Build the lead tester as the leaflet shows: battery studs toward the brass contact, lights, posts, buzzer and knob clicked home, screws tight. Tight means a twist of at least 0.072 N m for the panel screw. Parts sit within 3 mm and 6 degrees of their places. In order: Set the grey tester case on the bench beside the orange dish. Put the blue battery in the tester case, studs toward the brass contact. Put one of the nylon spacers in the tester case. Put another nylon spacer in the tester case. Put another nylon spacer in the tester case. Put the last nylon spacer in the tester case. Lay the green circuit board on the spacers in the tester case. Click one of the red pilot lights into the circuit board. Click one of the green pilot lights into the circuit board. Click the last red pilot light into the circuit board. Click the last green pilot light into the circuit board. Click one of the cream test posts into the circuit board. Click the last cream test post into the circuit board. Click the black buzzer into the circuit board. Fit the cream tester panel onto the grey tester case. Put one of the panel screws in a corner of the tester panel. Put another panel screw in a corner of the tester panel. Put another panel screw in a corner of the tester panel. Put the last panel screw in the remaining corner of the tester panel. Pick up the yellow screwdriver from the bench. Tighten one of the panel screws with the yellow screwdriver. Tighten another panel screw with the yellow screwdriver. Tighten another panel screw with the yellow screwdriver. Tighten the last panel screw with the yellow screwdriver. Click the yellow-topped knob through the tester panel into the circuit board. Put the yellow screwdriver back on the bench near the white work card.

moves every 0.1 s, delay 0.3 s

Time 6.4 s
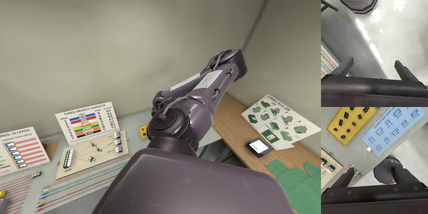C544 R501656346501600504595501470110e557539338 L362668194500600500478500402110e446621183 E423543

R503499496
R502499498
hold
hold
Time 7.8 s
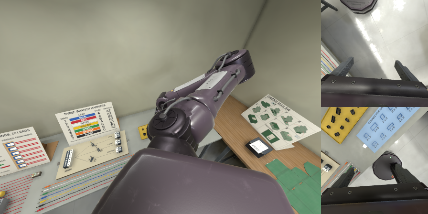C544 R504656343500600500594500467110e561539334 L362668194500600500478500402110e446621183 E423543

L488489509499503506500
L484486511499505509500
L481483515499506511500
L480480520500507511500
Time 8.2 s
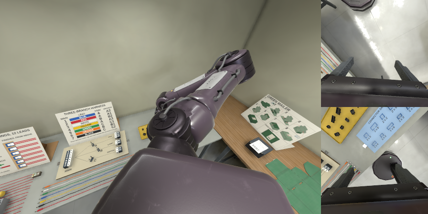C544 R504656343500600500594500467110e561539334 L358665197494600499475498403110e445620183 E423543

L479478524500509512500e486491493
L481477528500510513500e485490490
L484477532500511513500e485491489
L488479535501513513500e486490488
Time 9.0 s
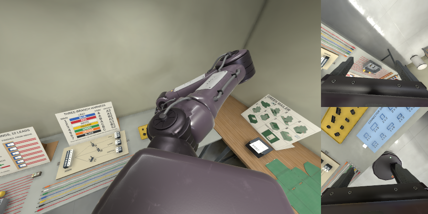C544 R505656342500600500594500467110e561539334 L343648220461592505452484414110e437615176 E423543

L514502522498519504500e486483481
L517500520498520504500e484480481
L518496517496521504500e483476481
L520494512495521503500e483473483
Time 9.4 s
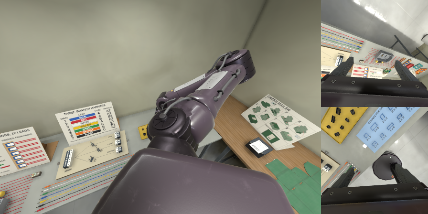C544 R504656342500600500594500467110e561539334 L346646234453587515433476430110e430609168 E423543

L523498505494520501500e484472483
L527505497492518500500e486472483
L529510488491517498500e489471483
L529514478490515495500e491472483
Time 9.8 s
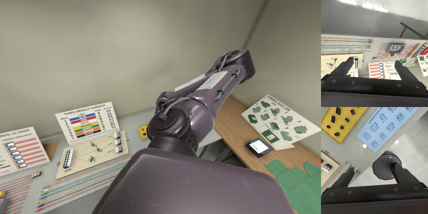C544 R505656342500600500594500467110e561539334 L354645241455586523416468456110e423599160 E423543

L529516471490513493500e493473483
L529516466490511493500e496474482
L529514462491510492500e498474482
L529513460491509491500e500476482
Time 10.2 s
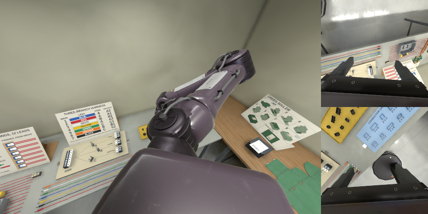C544 R505656342500600500594500467110e561539334 L366651234464591520407467483110e419587151 E423543

L528511459492508491500e502477482
L528510461493506491500e503480484
L527509463494504491500e504484486
L525507467495503491500e504485488
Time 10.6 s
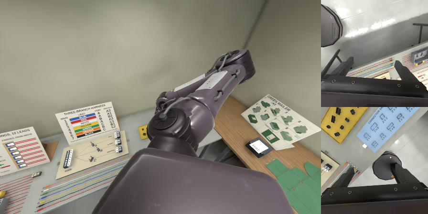C544 R505656343500600500594500467110e561539334 L379657218478597511402478501110e418576143 E423543

L524505471496502492500e504487490
L521504475496501493500e503491493
L517503480497501494500e503492493
L512501486499501496500e502495497
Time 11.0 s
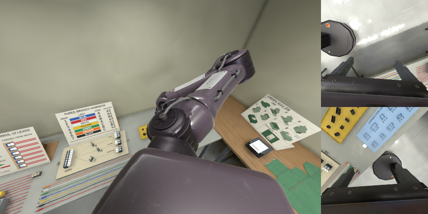C544 R504656343500600500594500467110e561539335 L390661203492600504401491508110e420568136 E423543

L508500491499500498500e501496498
L505500496499500499500
hold
hold
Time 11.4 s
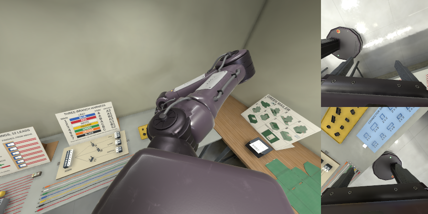C544 R504656343500600500594500467110e561539335 L397662195499600500400499510110e422564132 E423543

hold
hold
hold
L501499498
hold
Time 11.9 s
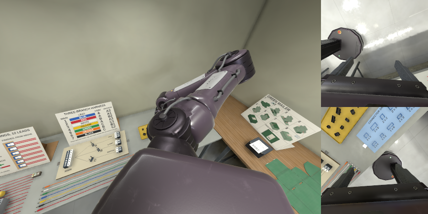C544 R504656343500600500594500467110e561539334 L397662195500600500400500510110e422563132 E423543

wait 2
R501502499 L501502499
R501507499e500508500 L501507499e500508500
R501514499e501516499 L501514499e500516500
R501520499e501522500 L501520498e500522500
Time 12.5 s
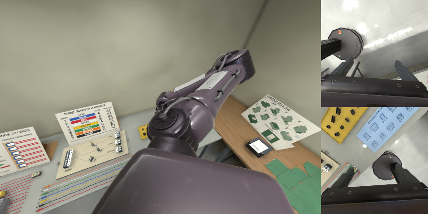C544 R504656343500600500594500467110e561539335 L397662194500600500400500510110e422563132 E423543

R501524499e498523503 L500525499e500523501
R501525499e497522504 L501526499e499523502
R501523500e498522503 L501524499e499522501
R501520500e499521501 L501520499e500521500
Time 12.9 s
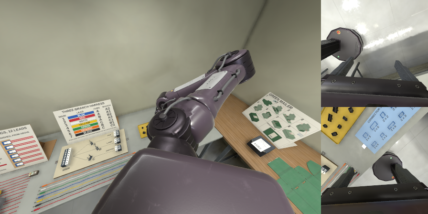C544 R504657343500600500594500467110e561539335 L397663194500600500400500510110e422564132 E423543

R501519499e500521500 L501519499e500521500
R501520498e500522500 L501520499e500521500
R501521499e500522501 L501521499e500522501
R501519499e500520501 L501519499e500519501
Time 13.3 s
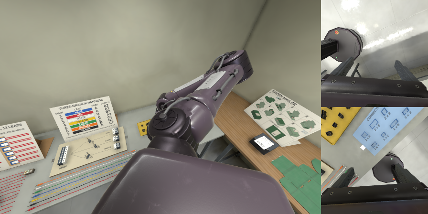C544 R504658343500600500594500467110e560538335 L397664194500600500401500510110e422563132 E423543

R501515499e500517500 L501515499e500516500
R501509499e502515497 L500509500e500514499
R501503499
L501500499
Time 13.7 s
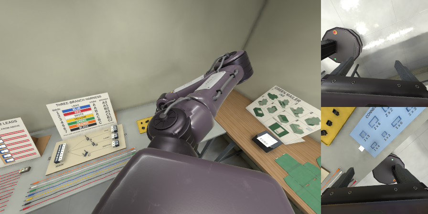C544 R505658343500600500594500467110e561539335 L398664194500600500400500510110e422563132 E423543

hold
hold
hold
E503500
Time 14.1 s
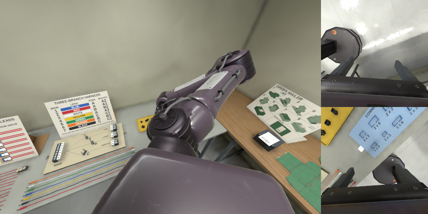C544 R505656343500600500594500467110e561539334 L397662194500600500400500510110e422563132 E423543

E517501
E540502
E569504
E597505
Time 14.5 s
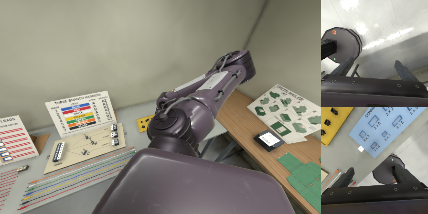C544 R505656343500600500594500466110e562539334 L397662195500600500401500511110e421564132 E423543

E622507
E642508
E656509
E662509
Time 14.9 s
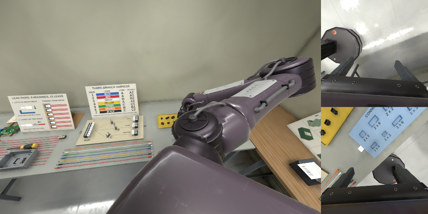C545 R541656335500600500579500439110e592539309 L392662229500600500409500541110e395563162 E441544

E661509
E652509
E637508
E615507
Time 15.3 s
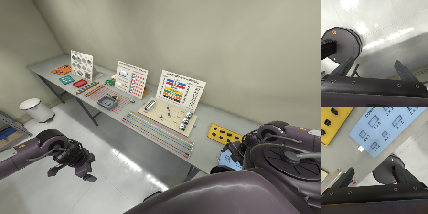C547 R599655286500600500522500403110e622538233 L416661297500600500455500590110e376562243 E480546

E589505
E558503
hold
hold
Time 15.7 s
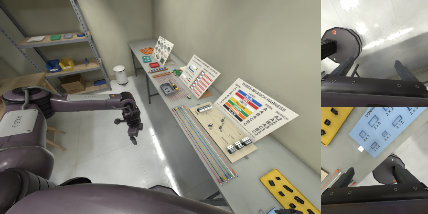C549 R613654221500600500464500407110e604537165 L468661333500600500513500599110e405562310 E514548

hold
hold
hold
hold
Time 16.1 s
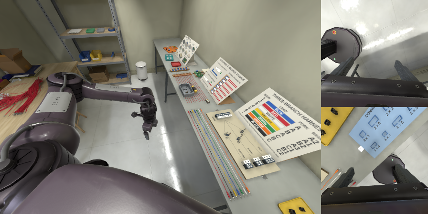C550 R611654205500600500451500413110e593537150 L484660336500600500527500596110e418562323 E523549

hold
B501501499
B503505496
B506510491
B510515486
B514520482
B517524478
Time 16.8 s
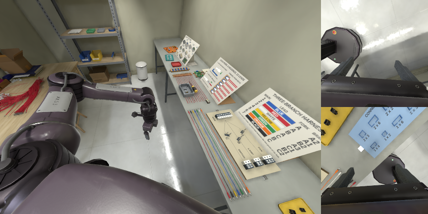C550 R611654205500600500451500413110e592537151 L484660337500600500528500596110e418562324 E523549

B520529474
B523533470
B526537466
B528540462
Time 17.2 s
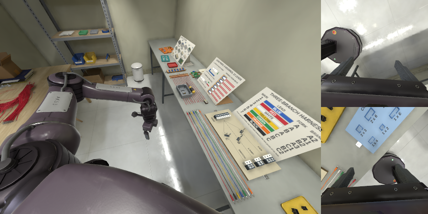C550 R611654205500600500451500413110e593537151 L484661337500600500528500596110e418562324 E523549

B531544459
B534547457
B536550454
B537552451
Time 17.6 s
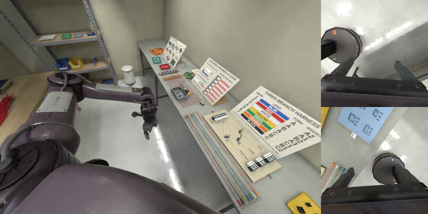C550 R611654205500600500451500413110e593537151 L484660337500600500528500596110e418562324 E523549

B539554449
B541555448
B541556447
B542557446
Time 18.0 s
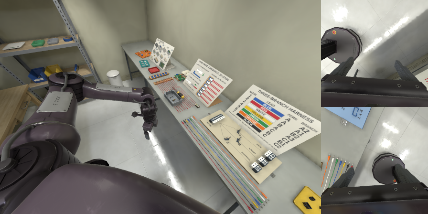C550 R611654205500600500451500413110e593537151 L484661337500600500528500596110e418562324 E523549

B542558446
B542558446
B542557447
B541556448
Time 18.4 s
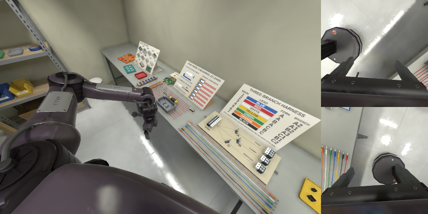C550 R611654205500600500451500413110e593537151 L484660337500600500528500596110e418562324 E523549

B540555449
B539553450
B537551452
B535549454
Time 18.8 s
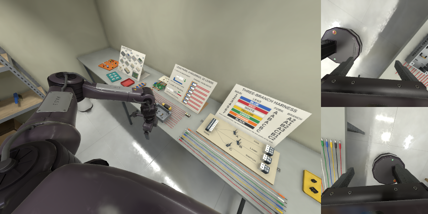C550 R611654205500600500451500413110e593537150 L484661337500600500528500596110e419562324 E523549

B533546457
B530543460
B528539463
B525536467
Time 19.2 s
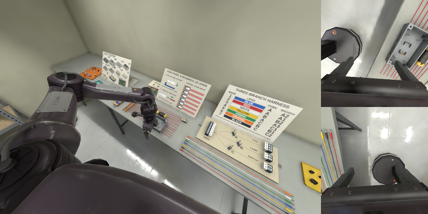C550 R611654204500600500451500413110e593537150 L484661336500600500528500596110e418562323 E523549

B522532471
B519527475
B516523479
B512518483
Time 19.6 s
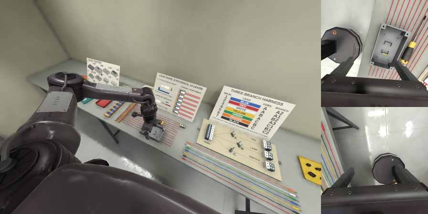C550 R611654204500600500451500413110e593537150 L484661336500600500528500596110e419562323 E523549

B509513487
B506508492
B502504497
hold
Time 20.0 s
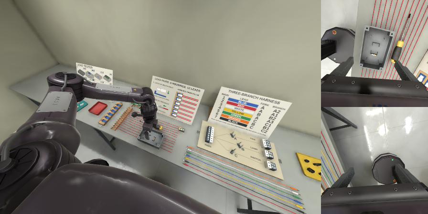C550 R611654204500600499451500413110e593537149 L484661336500600500528500596110e418561323 E523549

hold
R500500499
L499500500
hold
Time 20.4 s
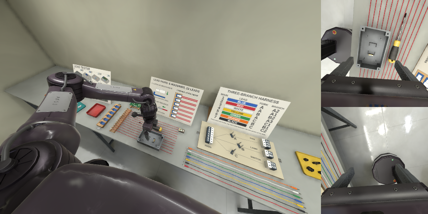C550 R611654204500600500451500413110e593537150 L484661336500600500528500596110e418561323 E523549

hold
hold
hold
L498501497500501500460
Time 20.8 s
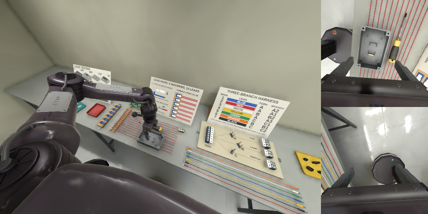C550 R611654205500600500451500413110e593537150 L484660336500600500528500596110e418562324 E523549

L497503493500501500460
L494506488500502500460
L491509483500503500460
L489513478500504500460
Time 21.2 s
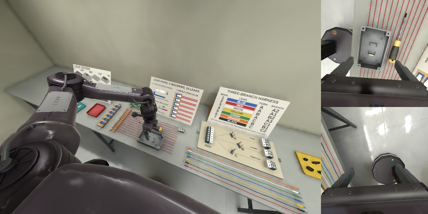C550 R611654205500600500451500413110e593537150 L484661336500600500528500596110e418562324 E523549

L488515475500505499460
L489515478500505499467
L492514484500504500500
L496511492
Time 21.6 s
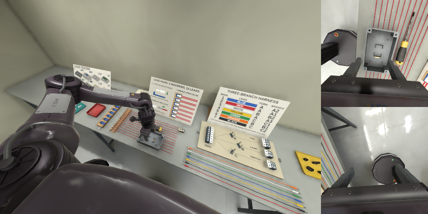C550 R611654205500600500451500413110e593537150 L481665329499600500532500595063e415564322 E523549

L499508496
L499504499
hold
hold
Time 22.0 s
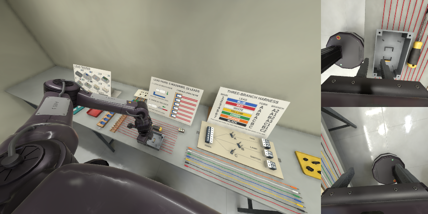C550 R611654205500600500451500413110e593537151 L478671322500600500538500593030e413566320 E523549

hold
L499503500
L500508500
L500515499
L499519499500500499500
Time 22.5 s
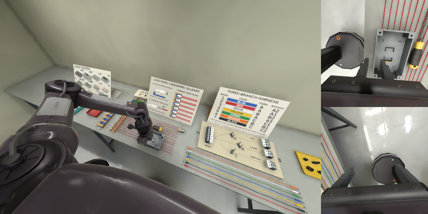C550 R611654205500600500451500413110e593537150 L477672322500600500538500593030e413567320 E523549

L499521500e506508501
L499520500e508505503
L499515499e505506501
L499510499e503506500
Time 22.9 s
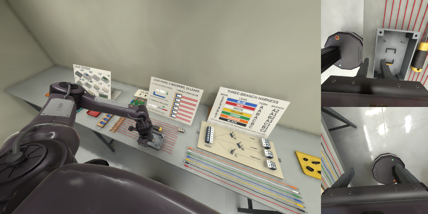C550 R611654205500600500451500413110e593537150 L477679322500600500537500593030e414570320 E523549

L499505500
hold
hold
L499499499500500500470
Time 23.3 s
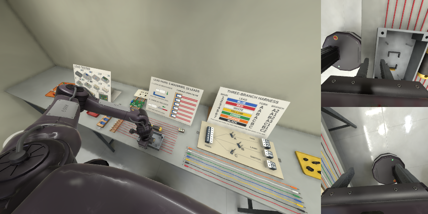C550 R611654205500600500451500413110e593537150 L477686322500600500537500593030e416572321 E523549

hold
hold
hold
hold
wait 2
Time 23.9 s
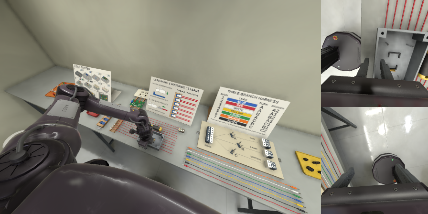C550 R611654205500600500451500413110e593537150 L477686322500600500537500593016e417572321 E523549

hold
L499496499
L499492499
L500484501
L500477501
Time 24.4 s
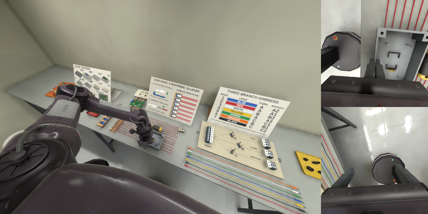C550 R611654205500600500451500413110e593537150 L477686322500600500538500593004e417572321 E523549

L500469500
L500465499
L500469499
L499475499
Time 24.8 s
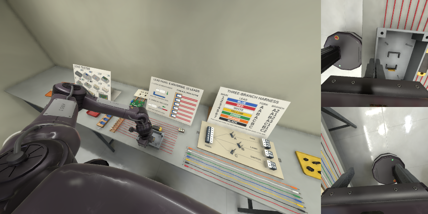C550 R611654204500600500451500413110e593537150 L477680322500600499537501593004e415570320 E523549

L500482500
L499489500
L500494500
hold
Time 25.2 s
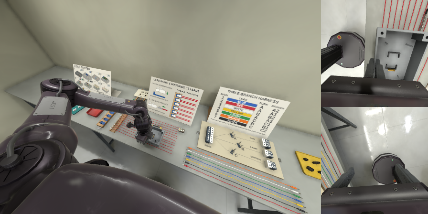C550 R611654205500600500451500413110e593537150 L477667322500600499537501593004e411565320 E523549

hold
L499498500502500499500
hold
hold
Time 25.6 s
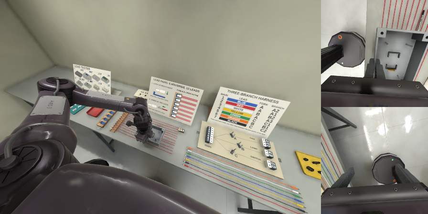C550 R611654205500600500451500413110e593537150 L477665322500600499537501593004e411564319 E523549

hold
hold
L500498499
L501498499
hold
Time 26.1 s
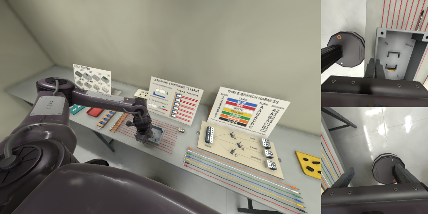C550 R611654205500600500451500413110e593537150 L477665322500600500537500593004e410564319 E523549

hold
hold
B500501500
B500504500
B499508499
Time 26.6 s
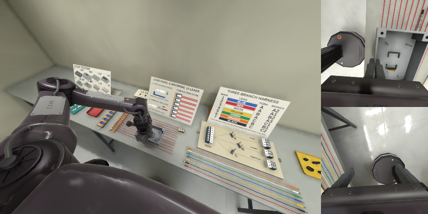C550 R611654205500600500451500413110e593537150 L478665322500600500537500593004e411564319 E523549

B499513499
B499517499
B499521498
B499526498
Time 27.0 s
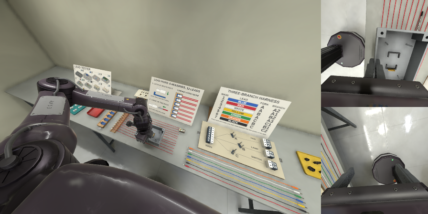C550 R611654205500600500451500413110e593537150 L477665322500600500537500593004e410564319 E523549

B498530497
B498533497
B498537497
B498541497
